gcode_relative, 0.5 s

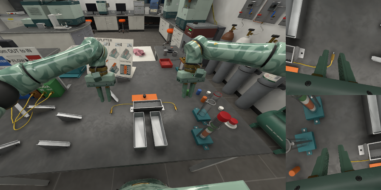R 454 -255 153, -32 -1 -95, -1 100 -1, 22. L 459 144 154, -31 0 -95, 1 100 0, 22. Base. Camera 140 -7 493, 70 -6 -71, -8 -100 0

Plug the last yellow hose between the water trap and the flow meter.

T1 G91 G1 X34.0 Y7.5 Z-71.0 A-0.1 B-0.1 C1.4 S21.9
T2 G91 G1 X36.4 Y9.3 Z-68.2 A0.0 B0.1 C-0.5 S21.9
